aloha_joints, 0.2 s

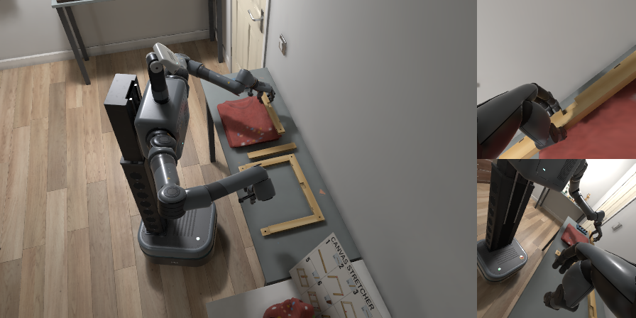R joints 81 94 -84 117 139 -69 -82, 437 -251 195, -1 0 -100, -32 95 1, 48, tips 16 15 123, 26 79 125, 6 79 125, -16 80 121. L joints -19 64 -2 124 22 -58 57, 491 433 95, 11 5 -99, -93 -34 -12, 30, tips 17 -25 123, 26 -71 124, 6 -71 124, -15 -70 121. Torso joints 662. Base. Camera 429 -1116 1575, -3 61 -79, 100 7 2
[-0.331, 1.112, -0.042, 2.158, 0.388, -1.019, 0.988, 0.31, 0.017, -0.025, 0.123, 0.026, -0.071, 0.124, 0.006, -0.071, 0.124, -0.015, -0.070, 0.121, 1.418, 1.648, -1.467, 2.041, 2.418, -1.203, -1.434, 0.50, 0.016, 0.015, 0.123, 0.026, 0.079, 0.125, 0.006, 0.079, 0.125, -0.016, 0.080, 0.121, 0.662, 0.000, 0.000, 0.000]

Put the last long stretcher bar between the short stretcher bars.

[-0.258, 1.067, -0.156, 2.241, 0.292, -1.135, 1.063, 0.15, 0.022, -0.063, 0.106, 0.024, -0.046, 0.116, 0.006, -0.058, 0.120, -0.015, -0.064, 0.120, 1.418, 1.648, -1.467, 2.041, 2.418, -1.202, -1.435, 0.50, 0.016, 0.015, 0.123, 0.027, 0.079, 0.125, 0.006, 0.079, 0.125, -0.016, 0.080, 0.121, 0.662, 0.000, 0.000, 0.000]
